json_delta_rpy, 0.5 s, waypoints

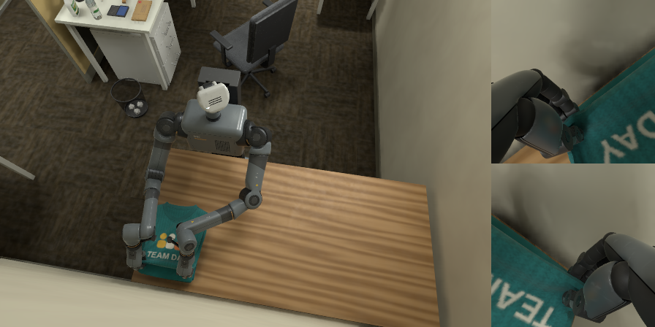R 688 -242 103, -6 0 -100, 100 0 -6, 2, tips 17 40 122, 25 59 125, 6 59 125, -13 52 121. L 687 -34 102, -5 0 -100, -100 2 5, 3, tips 16 -40 122, 25 -60 125, 6 -59 125, -13 -51 121. Base. Camera 757 265 1557, -41 -7 -91, -16 99 0

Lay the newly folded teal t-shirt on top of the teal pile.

{"right": {"position": {"x": 5.1, "y": -0.4, "z": -3.7}, "rotation": {"roll": -0.1, "pitch": 1.8, "yaw": 0.0}, "grip": 0.00, "thumb": {"thumb_x": 4.4, "thumb_y": 26.7, "thumb_z": -13.3}, "index": {"index_x": -2.0, "index_y": -18.8, "index_z": -8.2}, "middle": {"middle_x": 0.0, "middle_y": -12.3, "middle_z": -5.7}, "ring": {"ring_x": -0.1, "ring_y": 0.1, "ring_z": 0.1}}, "left": {"position": {"x": 5.0, "y": -0.4, "z": -3.6}, "rotation": {"roll": 0.0, "pitch": 1.6, "yaw": 0.0}, "grip": 0.00, "thumb": {"thumb_x": 4.9, "thumb_y": -29.4, "thumb_z": -15.0}, "index": {"index_x": -1.9, "index_y": 22.1, "index_z": -9.6}, "middle": {"middle_x": 0.0, "middle_y": 12.1, "middle_z": -5.9}, "ring": {"ring_x": 0.0, "ring_y": 0.7, "ring_z": -0.3}}}
